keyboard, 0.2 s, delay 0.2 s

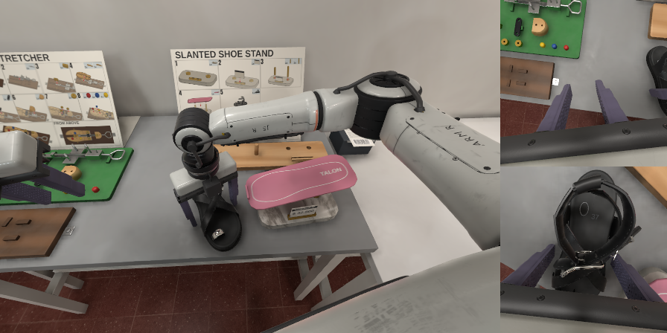R -95 474 274, 0 100 0, 85 0 53, 105. L -349 313 216, -12 93 36, 95 0 31, 45. Head -18 48. Camera 492, 0 74 67, 100 0 0

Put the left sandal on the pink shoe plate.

R> x45
